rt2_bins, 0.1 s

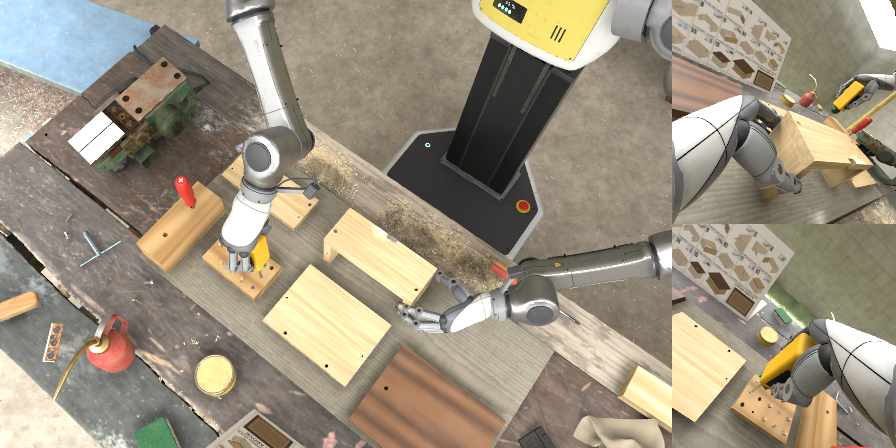R 767 -169 995, 2 1 -100, 100 9 2, 35, tips 14 24 134, 26 75 136, 8 76 135, -12 46 61. L 599 116 891, -2 -94 -33, -100 2 0, 85, tips 10 0 134, 25 -103 137, 7 -100 136, -10 -100 132. Base. Camera 999 182 2055, -33 -23 -92, -61 79 2

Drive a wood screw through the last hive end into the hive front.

0 128 128 130 128 128 128 205 128 128 128 128 128 128 128 128 128 128 128 128 128 128 128 128 128 128 82 127 128 128 128 128 128 128 128 128 128 128 128 128 128 128
